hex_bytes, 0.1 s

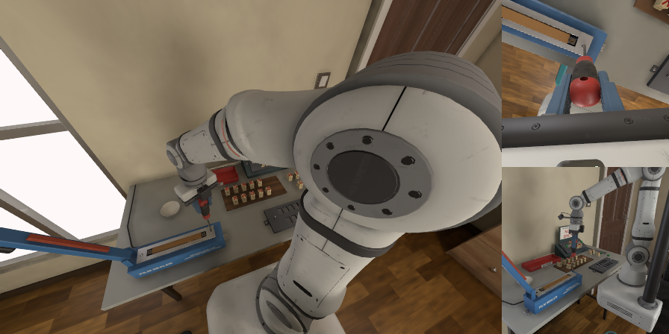R -155 462 320, -1 100 0, 68 0 73, 31. Base. Camera 724, 0 67 74, 100 0 0

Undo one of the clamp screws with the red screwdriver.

7F47F280181380FADCFFF800800800
